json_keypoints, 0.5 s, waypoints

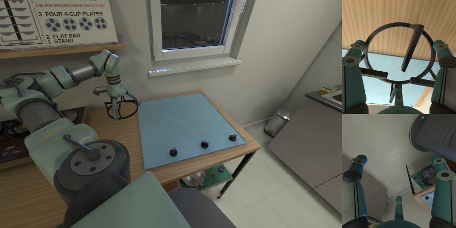R 347 -321 302, 0 0 -100, 0 100 0, 142, tips 0 -82 147, 71 41 147, -71 41 147. L 214 641 152, 0 0 -100, -26 97 0, 142, tips 0 85 145, 73 -41 145, -73 -42 145. Base. Head 50 40. Camera 75 66 558, 49 59 -64, 77 -64 0
{"right": {"points": [347.2, -320.8, 422.0, 346.8, -401.8, 302.0, 347.0, -239.7, 302.0], "thumb": [0.0, -81.8, 146.7], "index": [70.8, 40.8, 146.7], "middle": [-70.7, 40.8, 146.7]}, "left": {"points": [214.8, 641.1, 271.8, 193.2, 719.3, 151.9, 235.4, 562.8, 151.8], "thumb": [0.0, 84.6, 144.8], "index": [72.7, -41.5, 145.3], "middle": [-72.9, -42.1, 144.9]}, "base": [0.0, 0.0, 0.000], "head": [0.881, 0.700]}

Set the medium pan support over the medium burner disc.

{"right": {"points": [341.9, -317.3, 424.4, 342.0, -398.7, 304.5, 342.0, -236.6, 304.2], "index": [70.7, 40.8, 146.8]}, "left": {"points": [210.0, 644.2, 271.7, 189.2, 719.9, 151.6, 230.3, 567.9, 151.9], "thumb": [0.0, 58.7, 150.7], "index": [37.4, -20.1, 152.3], "middle": [-37.4, -22.0, 152.2]}, "base": [-91.5, 43.8, 0.104]}
